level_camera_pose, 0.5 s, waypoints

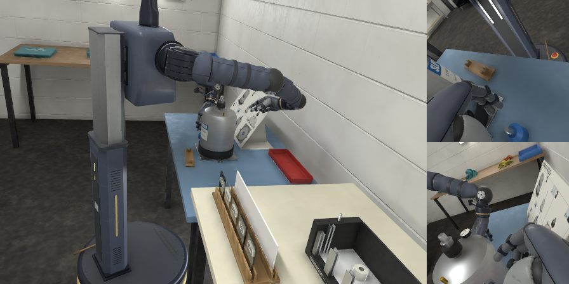R 238 510 1529, -86 50 -3, -4 0 100, 16, tips 15 25 124, 16 68 126, 6 44 74, -10 40 66, -21 39 60. L 10 709 1730, 0 100 0, 36 0 93, 57, tips 15 -10 124, 24 -83 125, 6 -82 125, -10 -41 65, -22 -39 59. Base. Camera 1502, 4 42 91, 99 -10 0
R560627632414550497496500600016t500500500i500500500m500500500r500500500l500500500 L502677683500600500536500593057t500500500i500500500m500500500r500500500l500500500 B500500500

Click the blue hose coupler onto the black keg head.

R560627632414550497496500600015i500499500l500500499 L503691683500600500536500593058i500499500
